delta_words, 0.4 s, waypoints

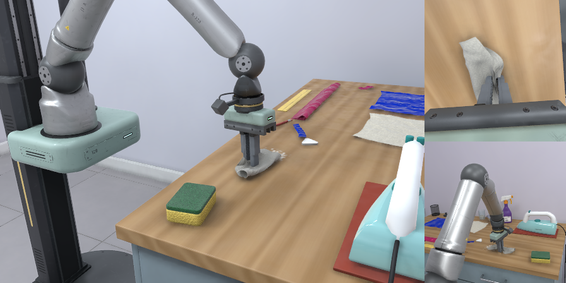R 80 366 821, 5 100 -4, -74 7 67, 9. Camera 379, -1 36 93, 100 2 0

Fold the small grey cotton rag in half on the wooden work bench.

R right 5 down 3 near 5 tipaway 1 tipleft 1 open 29
